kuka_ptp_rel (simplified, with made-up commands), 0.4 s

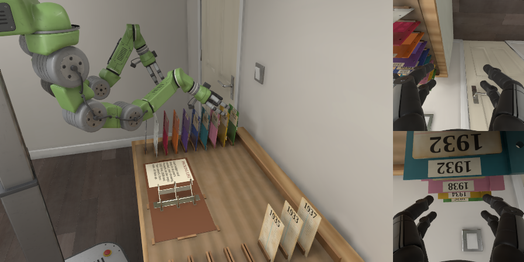R joints -20 14 41 54 -13 -79 -24, 742 -105 208, 75 -30 -58, 37 93 1, 94, tips 18 -55 147, 18 54 147, -18 55 147, -18 -55 147. L joints 8 10 50 82 118 165 -5, 590 220 288, 39 -15 -91, 35 94 0, 94, tips 18 55 147, 18 -55 147, -18 -55 147, -18 54 147. Torso joints 796. Base. Camera -48 -1060 719, 50 73 -46, 82 -57 -1

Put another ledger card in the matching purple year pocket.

R: PTP_REL {A1 2.38, A2 -3.70, A3 4.17, A4 3.95, A5 3.67, A6 -2.99, A7 -3.54}
R: GRIP(94.2)
L: PTP_REL {A1 -0.04, A2 -0.12, A3 0.17, A4 0.00, A5 -0.09, A6 0.07, A7 -0.04}
L: GRIP(94.1)
